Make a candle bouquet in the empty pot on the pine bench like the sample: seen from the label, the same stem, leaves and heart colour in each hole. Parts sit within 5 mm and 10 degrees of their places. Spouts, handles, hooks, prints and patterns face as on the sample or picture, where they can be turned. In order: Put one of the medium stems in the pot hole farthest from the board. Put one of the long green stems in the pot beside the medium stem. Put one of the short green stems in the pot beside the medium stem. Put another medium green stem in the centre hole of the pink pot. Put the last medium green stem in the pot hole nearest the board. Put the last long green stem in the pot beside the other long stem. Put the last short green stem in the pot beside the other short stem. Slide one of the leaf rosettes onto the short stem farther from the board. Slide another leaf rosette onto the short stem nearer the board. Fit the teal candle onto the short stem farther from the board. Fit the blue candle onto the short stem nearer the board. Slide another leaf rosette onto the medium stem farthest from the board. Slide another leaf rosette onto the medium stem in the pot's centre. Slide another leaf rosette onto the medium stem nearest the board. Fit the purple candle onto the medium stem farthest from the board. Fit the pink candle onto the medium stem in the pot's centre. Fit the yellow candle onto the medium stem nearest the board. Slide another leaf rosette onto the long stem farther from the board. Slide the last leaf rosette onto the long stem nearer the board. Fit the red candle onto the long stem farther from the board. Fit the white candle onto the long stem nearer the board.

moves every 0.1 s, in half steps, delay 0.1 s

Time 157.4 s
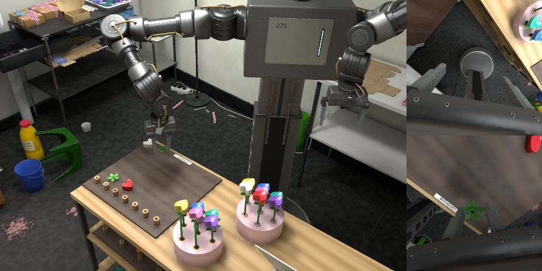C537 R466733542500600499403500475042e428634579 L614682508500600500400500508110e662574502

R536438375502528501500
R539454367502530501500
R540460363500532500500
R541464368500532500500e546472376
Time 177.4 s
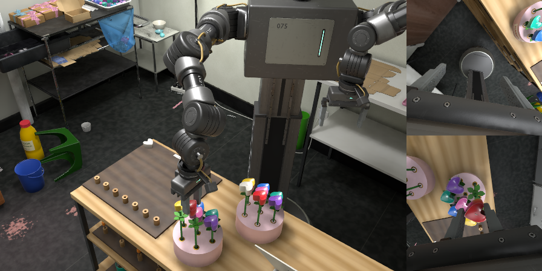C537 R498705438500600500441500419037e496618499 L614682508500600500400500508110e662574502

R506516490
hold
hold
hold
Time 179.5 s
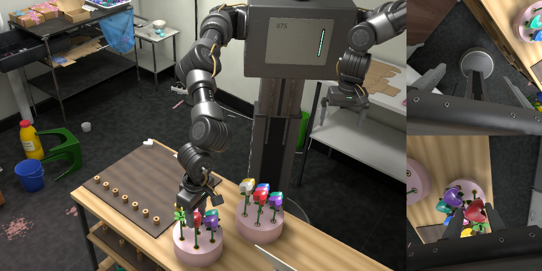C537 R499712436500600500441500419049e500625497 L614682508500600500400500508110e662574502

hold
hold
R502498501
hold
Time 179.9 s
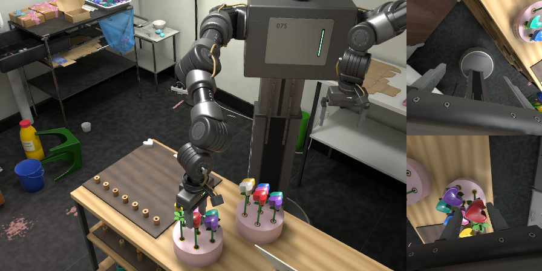C537 R499712436500600500441500419049e500625497 L614682508500600500400500508110e662574502

hold
hold
R500476500
R498454506500502500500
R488444530500508500500
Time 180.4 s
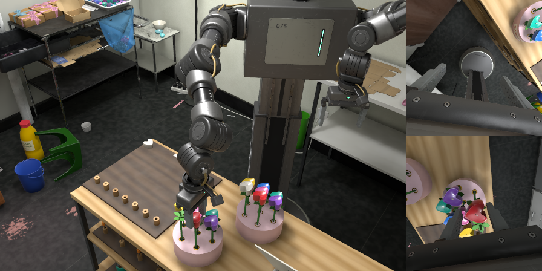C537 R499710436500600500441500420049e499622498 L614682508500600500400500508110e662574502

R477454564502518501500
R464476598500530500500
R455500620500540500500
R451520631500546500500
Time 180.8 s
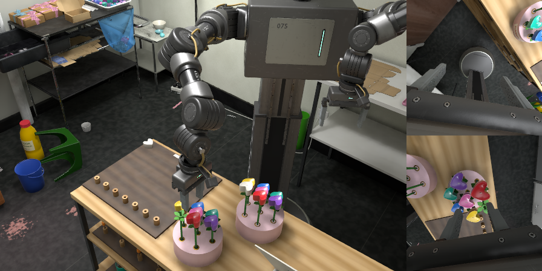C537 R494703449499600500430499429049e476614508 L614682508500600500400500508110e663574502

R453530632500548500500
R455534633501548498500
R455536631501546498500
R454534628501546498500
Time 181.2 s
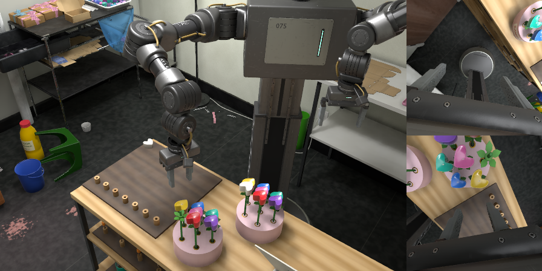C537 R485708475500600499411499455049e453618526 L614682508500600500400500508110e663574502

R453536632503546499500
R453536632503548499500
R454536630502546501500e438524604
R454534628500546500500e446522610
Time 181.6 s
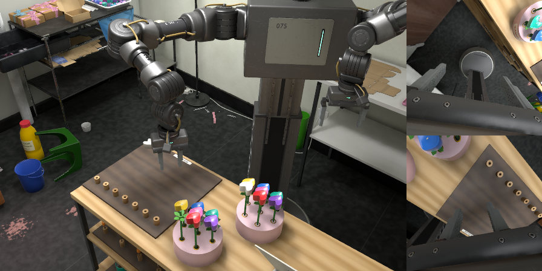C537 R475715500500600500401500485049e438624546 L613682508500600500400500508110e663574502

R456534629500546500500e452522617
R455534631500546500500
R453536632502546501500
R453534632502546501500
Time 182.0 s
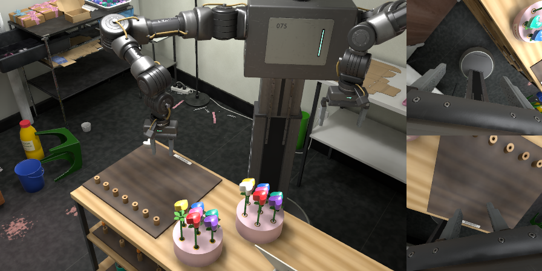C537 R468721522500600499401500512049e431627564 L614682508500600500400500508110e662574502

R454536630500546500500
R454536628500546500500
R454540628500546500500
R458548623500544500500e518506636
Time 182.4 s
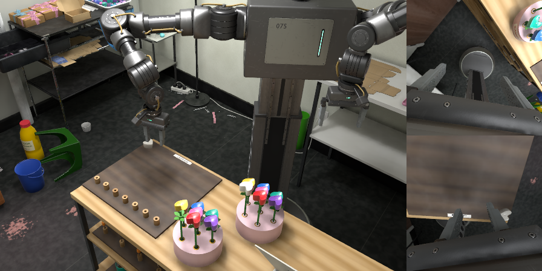C537 R457729550500600500411500546049e428632599 L614682508500600500400500508110e663574502

R460558618500540500500e522498614
R467566595500532500500e516490569
R474564567500520500500e505484519
R484556537500512500500e497486480
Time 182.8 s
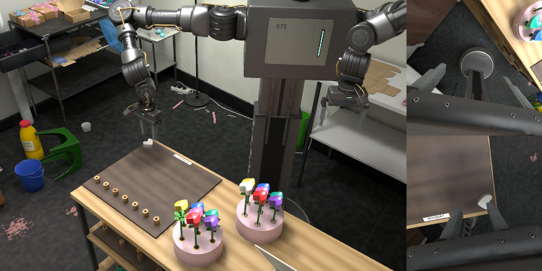C537 R450741571500600500425500566049e431631614 L614682508500600500400500508110e663574502

R492542516e492492467
R499522504
hold
hold
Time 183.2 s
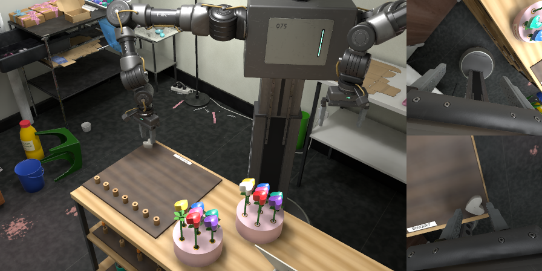C537 R448748575500600500428500569049e430630610 L614682508500600500400500508110e662574502

hold
hold
hold
hold
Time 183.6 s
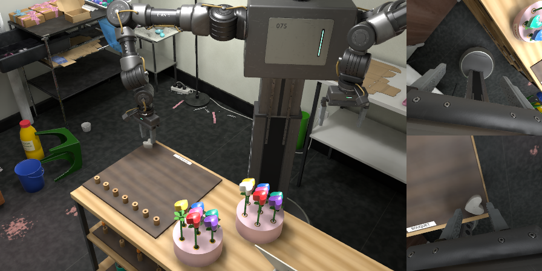C537 R448748575500600500428500569049e430630610 L614682508500600500400500508110e662574502

R501500496
hold
hold
R500500500
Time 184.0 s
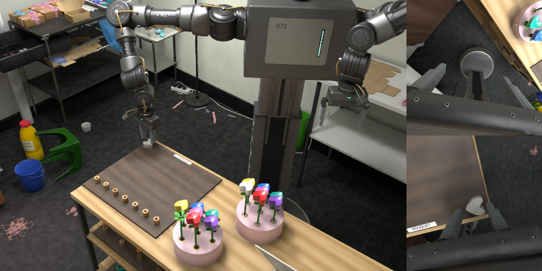C537 R448748574500600500428500569049e430630610 L614682508500600500400500508110e662574502

hold
hold
R500520500
R502538501500502500500
R502538501
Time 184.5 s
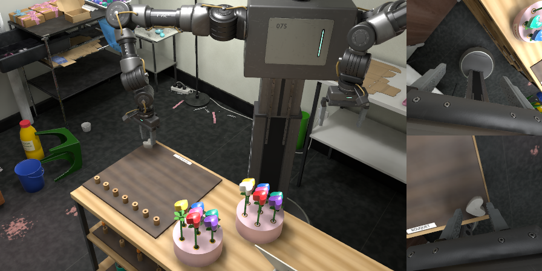C537 R448752574500600500428500569049e429631606 L614682508500600500400500508110e663574502

R500522500e493506467
R500510500
hold
hold
